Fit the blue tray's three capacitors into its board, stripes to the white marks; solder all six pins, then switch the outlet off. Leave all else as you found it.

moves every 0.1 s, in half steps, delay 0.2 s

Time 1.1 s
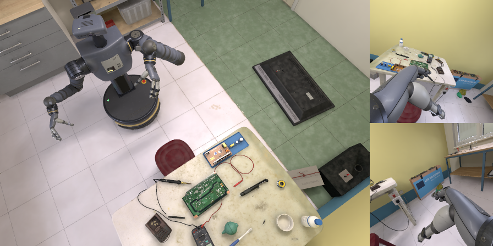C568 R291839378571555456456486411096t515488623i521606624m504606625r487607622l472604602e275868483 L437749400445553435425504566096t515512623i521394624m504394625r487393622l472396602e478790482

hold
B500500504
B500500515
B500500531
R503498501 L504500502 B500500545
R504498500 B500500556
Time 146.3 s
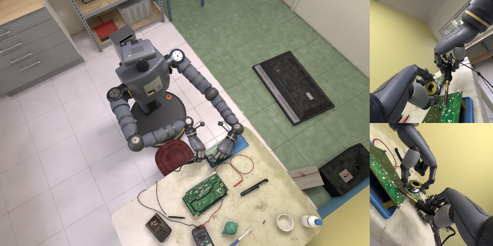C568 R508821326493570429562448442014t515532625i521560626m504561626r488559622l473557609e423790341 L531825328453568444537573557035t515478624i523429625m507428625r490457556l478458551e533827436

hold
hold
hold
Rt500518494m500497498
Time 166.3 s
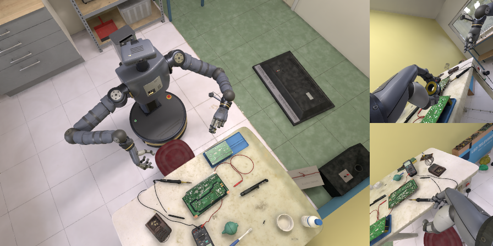C568 R442806322582558504485528405081t516499625i520600626m504591626r487577622l475563607e331795355 L529808367470567432527574561035t515477624i523428625m507427625r490457556l478458551e547835480

Rr501507499l500510495
hold
B500500502
B500500506
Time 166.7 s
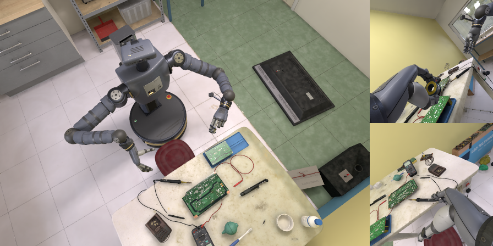C568 R442806322582558504485528405096t515488623i521601626m504606625r488605622l472602603e331795355 L529808367470567432527574561035t515477624i523428625m507427625r490457556l478458551e547835480

B500500513
B500500521
R501500502500498500500 B500500528
L501500502 B500500534
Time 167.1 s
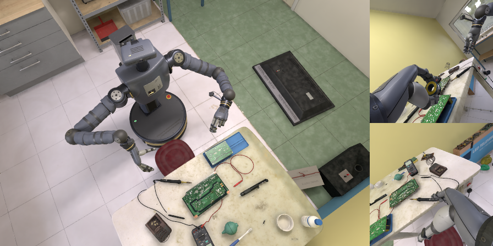C568 R446806322582558506488528405096t515488623i521601626m504606625r488606622l471605602e334795352 L532808370472567432526574562035t515477624i523428625m507427625r490457556l478458551e546835485

R501500502 B500500540
R503500501 B500500547
L501500502 B500500552
B500500557
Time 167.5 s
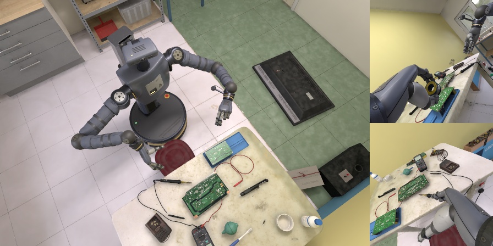C568 R461806326580558516499528404096t515488623i521601626m504606625r488606622l471605602e349795342 L541808383479567429519574564035t515477624i523428625m507427625r490457556l478458551e543835500

B500500562
B500500567
L501498502 B500500571
R501500502 B500500574
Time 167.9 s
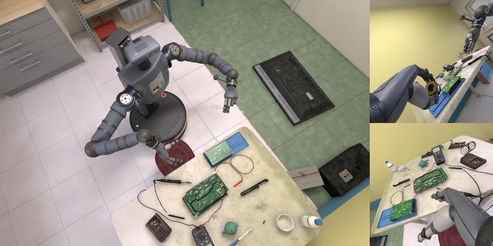C568 R486806336576558530516528405096t515488623i521601626m504606625r488606622l471605602e373795331 L554808406492567426507574567035t515477624i523428625m507427625r490457556l478458551e534835522

B500500577
B500500580
L498500501 B500500582
B500500583
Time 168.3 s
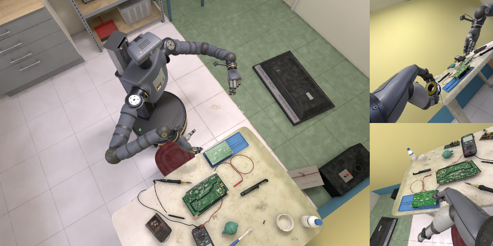C568 R513806354567558547537528412096t515488623i521601626m504606625r488606622l471605602e405795324 L564808438509567426492574567035t515477624i523428625m507427625r490457556l478458551e517835547

B500500584
B500500584
Lt502484496m499508498 B500500584
B500500583
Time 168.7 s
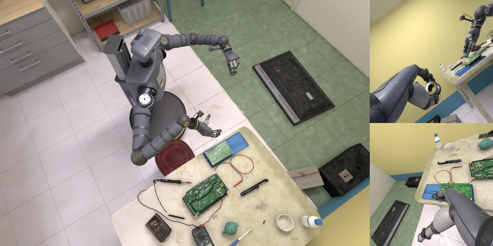C568 R538806382553558562558528424096t515488623i521601626m504606625r488606622l471605602e441795324 L566808475528567431475574562035t515477624i523428625m507427625r490457556l478458551e493835569

B500500581
B500500579
B500500576
B500500573
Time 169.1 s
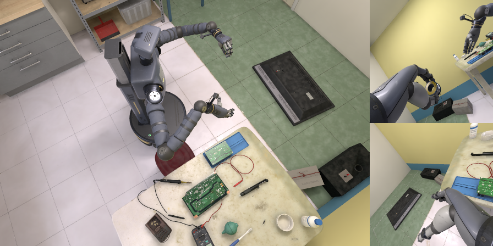C568 R555806413536558573575528441096t515488623i521601626m504606625r488606622l471605602e475795334 L558808511544567440461574554034t515477624i523428625m506427625r490457556l478458551e465835584

B500500569
B500500564
B500500559
B500500554
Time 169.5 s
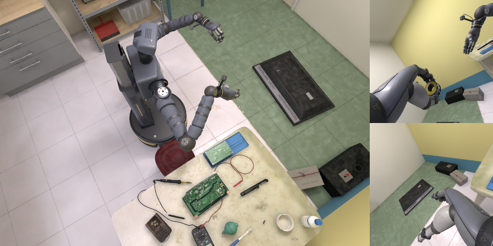C568 R562806444519558579587528459096t515488623i521601626m504606625r488606622l471605602e501795348 L545808540556567451450574544034t516477624i523428625m506427625r490457556l478458551e439835591

B500500549
R499498498 B500500543
L502500499 B500500537
R501500497 B500500531
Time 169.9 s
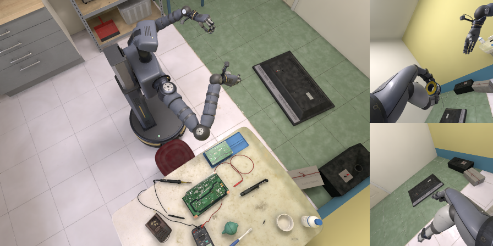C568 R564806467506558581592528473096t515488623i521601626m504606625r488606622l471605602e517795362 L531808559563567461443574536034t516477624i523428625m506427625r490457556l478458551e419835592

L501498497 B500500524
B500500516
R499500498 L501500497 B500500509
L502500499
